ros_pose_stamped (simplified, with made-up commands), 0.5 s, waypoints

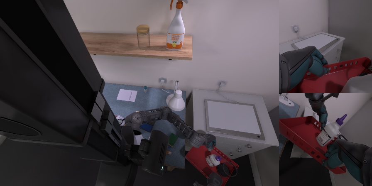R 553 -48 117, 8 2 -100, 62 78 6, 0, tips 15 40 124, 22 52 126, 3 52 124, -13 52 121. L 610 160 121, 41 -32 -85, -62 -79 -1, 0, tips 15 -38 124, 21 -50 125, 5 -51 123, -13 -50 121. Base. Camera 205 -122 1181, -14 56 -82, 99 10 -10
right_pose: {position: {x: 0.5530, y: -0.0477, z: 0.1170}, orientation: {x: 0.330, y: 0.943, z: 0.021, w: 0.033}}
right_gripper: {position: 0.0000}
right_thumb: {thumb_x: 0.0149, thumb_y: 0.0401, thumb_z: 0.1240}
right_index: {index_x: 0.0217, index_y: 0.0518, index_z: 0.1261}
right_middle: {middle_x: 0.0033, middle_y: 0.0523, middle_z: 0.1242}
right_ring: {ring_x: -0.0126, ring_y: 0.0524, ring_z: 0.1209}
left_pose: {position: {x: 0.6103, y: 0.1601, z: 0.1206}, orientation: {x: 0.910, y: -0.315, z: 0.256, w: 0.085}}
left_gripper: {position: 0.0000}
left_thumb: {thumb_x: 0.0152, thumb_y: -0.0384, thumb_z: 0.1241}
left_index: {index_x: 0.0207, index_y: -0.0503, index_z: 0.1247}
left_middle: {middle_x: 0.0046, middle_y: -0.0507, middle_z: 0.1235}
left_ring: {ring_x: -0.0129, ring_y: -0.0503, ring_z: 0.1207}
base: {forward: 0.0000, left: 0.0000, turn_left: 0.000}

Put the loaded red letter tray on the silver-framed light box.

right_pose: {position: {x: 0.5547, y: -0.0477, z: 0.1183}, orientation: {x: 0.330, y: 0.943, z: 0.021, w: 0.035}}
right_thumb: {thumb_x: 0.0159, thumb_y: 0.0712, thumb_z: 0.1080}
right_index: {index_x: 0.0185, index_y: 0.0289, index_z: 0.1150}
right_middle: {middle_x: 0.0053, middle_y: 0.0423, middle_z: 0.1192}
right_ring: {ring_x: -0.0112, ring_y: 0.0474, ring_z: 0.1185}
left_pose: {position: {x: 0.6119, y: 0.1609, z: 0.1222}, orientation: {x: 0.910, y: -0.315, z: 0.255, w: 0.086}}
left_gripper: {position: 0.0004}
left_thumb: {thumb_x: 0.0189, thumb_y: -0.0711, thumb_z: 0.1080}
left_index: {index_x: 0.0190, index_y: -0.0320, index_z: 0.1149}
left_middle: {middle_x: 0.0049, middle_y: -0.0438, middle_z: 0.1196}
left_ring: {ring_x: -0.0114, ring_y: -0.0445, ring_z: 0.1179}
base: {forward: 0.1279, left: -0.0126, turn_left: 0.278}
